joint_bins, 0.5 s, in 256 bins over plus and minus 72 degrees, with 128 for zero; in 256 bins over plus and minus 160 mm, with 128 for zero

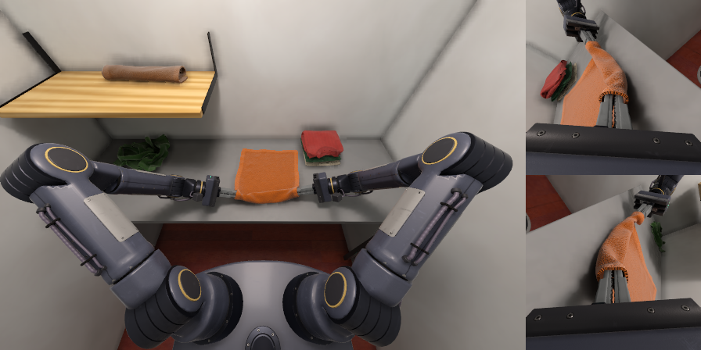R joints 23 41 -2 106 52 62 146, 437 -145 857, 8 90 -42, 42 35 84, 3. L joints 32 42 14 111 49 52 159, 425 113 858, 9 -92 -39, -59 26 -76, 3. Torso joints 462. Base. Head 0 52. Camera 48 0 1468, 61 0 -79, 0 -100 0

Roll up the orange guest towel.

123 124 124 139 138 109 142 0 124 123 125 141 146 106 142 1 128 128 128 128 128 128
